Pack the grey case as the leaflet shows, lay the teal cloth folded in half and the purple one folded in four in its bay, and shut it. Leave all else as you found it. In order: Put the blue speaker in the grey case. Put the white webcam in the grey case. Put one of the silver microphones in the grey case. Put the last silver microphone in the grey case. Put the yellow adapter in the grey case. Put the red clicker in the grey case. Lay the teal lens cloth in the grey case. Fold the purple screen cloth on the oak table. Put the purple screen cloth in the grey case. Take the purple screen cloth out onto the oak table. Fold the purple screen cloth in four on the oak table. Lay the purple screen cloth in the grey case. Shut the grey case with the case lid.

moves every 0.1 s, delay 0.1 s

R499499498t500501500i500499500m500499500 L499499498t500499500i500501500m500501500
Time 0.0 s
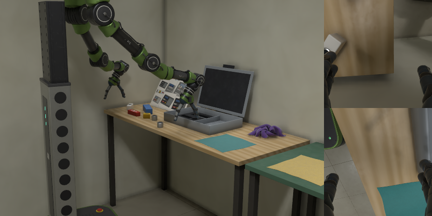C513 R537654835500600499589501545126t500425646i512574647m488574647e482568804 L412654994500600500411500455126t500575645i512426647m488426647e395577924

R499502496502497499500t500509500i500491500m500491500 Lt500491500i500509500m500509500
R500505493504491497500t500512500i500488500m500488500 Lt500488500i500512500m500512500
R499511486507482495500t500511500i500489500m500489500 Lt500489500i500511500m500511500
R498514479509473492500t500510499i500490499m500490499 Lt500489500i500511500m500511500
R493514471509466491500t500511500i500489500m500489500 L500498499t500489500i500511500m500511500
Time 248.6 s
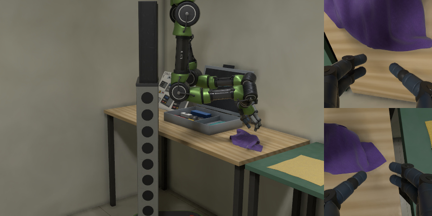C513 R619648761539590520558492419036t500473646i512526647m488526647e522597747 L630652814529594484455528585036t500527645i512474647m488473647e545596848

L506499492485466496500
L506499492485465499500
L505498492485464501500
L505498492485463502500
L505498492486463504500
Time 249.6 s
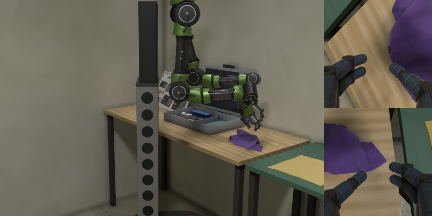C513 R620648761539590520558492419036t500473646i512526647m488526647e522597747 L636651807536593488407535494036t500527645i512474647m488473647e552594847

L501498498497492503500
L499499500
hold
hold
hold
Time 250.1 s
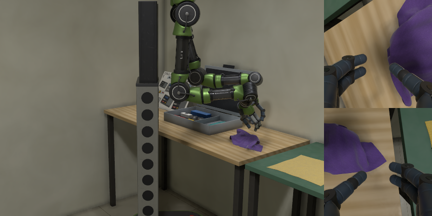C513 R619648761539590520558492419036t500473646i512526647m488526647e522597747 L636651806534593488407533486036t500527645i512474647m488473647e553594847

hold
L505499496499482511500
L510497491498464522500
L515496486500454530500
L516496484501452530500
L515496483500449522500
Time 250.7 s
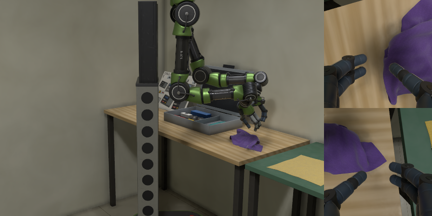C513 R619648761539590519558492419036t500473646i512526647m488526647e522597747 L639650803515599497413511452036t500527645i512474647m488473647e567588843

L513495484499445512500
L511496484499441505500
L510496484499439501500
L511496483499438500500
L512496483499439499500
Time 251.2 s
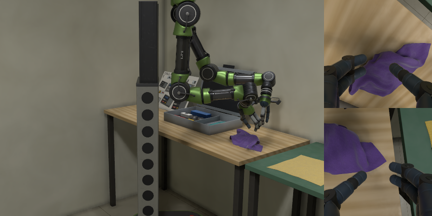C513 R619648761539590520558492419036t500473646i512526647m488526647e522597747 L645649797499600501474501403036t500527645i512474647m488473647e567588842

L512497483499441499500
L512497484500445498500
L509497487500455498500
L506497490500466498500
L503498495499480498500
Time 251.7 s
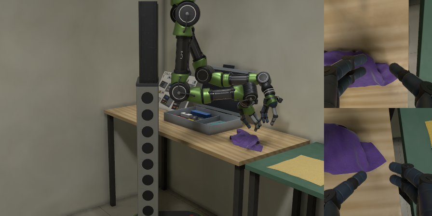C513 R620648761539590520558492419036t500473646i512526647m488526647e522597747 L650648790498600500549501413036t500527645i512474647m488473647e563590841

L501499498
hold
hold
hold
hold
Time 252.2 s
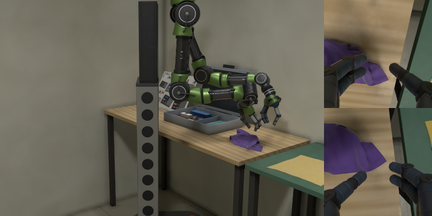C513 R619648761539590520558492419036t500473646i512526647m488526647e522597747 L650648789500600500559500419036t500527645i512474647m488473647e562590841

hold
hold
R499499501 L498499502
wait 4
R502505503496496503500t500503499i500498499m500498499 L494496511500497500500
R505510506493492506500t500508498i500494499m500494499 L488492522500494500500
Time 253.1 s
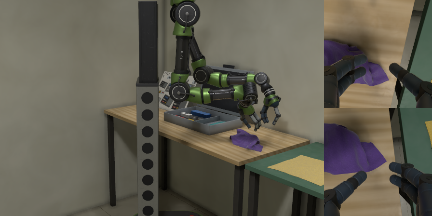C513 R619648761539590519558492419036t500473646i512526647m488526647e523597747 L650648790500600500559500419036t500527645i512474647m488473647e561591841

R509516509490487509500t500503499i500497499m500498499 L479487539500489500500
R512520511488484510500t500507498i500494499m500494499 L473483552500486500500
R513522511487483510500t500497501i500501501m500501501 L468481560501484500500
R513523512487484508500 L466479563501483500500
R513523511488485507500 L465479564501482500500
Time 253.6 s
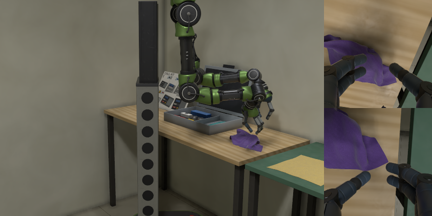C513 R624656765524596511574489433026t500478644i512522646m488522646e538597746 L641642808500600500572500431036t500527645i512474647m488473647e545596851

R513523511490485506500i500501500 L465479565500482500500
R512523510491485506500 L466479565500482501500
R510524509493486506500 L466479565500482501500
R507524506494489508500 L466479564501482501500
R504524503496491509500 L465479564501482500500
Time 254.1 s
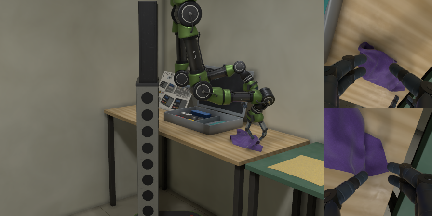C513 R629666769514599502587489452031t500475645i512523647m488523647e553595749 L627634834500600499587499451036t500527645i512474647m488473647e527597856

R502525501498493510500 L466479563501483500500
R500525501499495510500 L467480561501484501500
R497520502499497508500 L472483552501486501500
R493514503 L478487540501489501500
R492510503 L486492524
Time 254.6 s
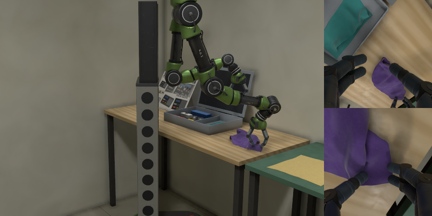C513 R629676770500600500592499460031t500475645i512523647m488523647e564591751 L615626858500600499596499472036t500527645i512474647m488473647e515596854

R493508502
L497498504501499500500
R497503501
hold
hold
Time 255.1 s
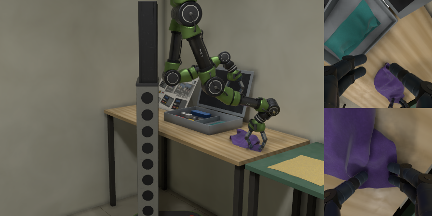C513 R627678770500600499592499460031t500475645i512523647m488524647e564591751 L612624863500600500597500476036t500527645i512474647m488473647e514596853

hold
hold
L500499499
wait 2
Rt500500501
Ri500501500
hold
Rm500499500
Rt500504500i500496500m500496500
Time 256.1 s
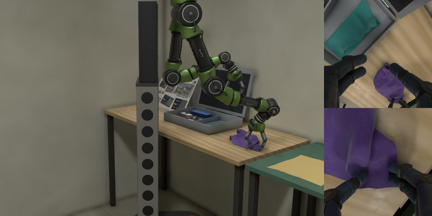C513 R627678770500600499592500460030t500476646i512524646m488524647e564591751 L612624863500600500597500476036t500527645i512474647m488473647e514596853

Rt500505500m500495500
Rt500505500i500495500
Rt500505500i500496500m500495500
Rt500505500i500496500m500496500
Rt500505500i500496500m500496500
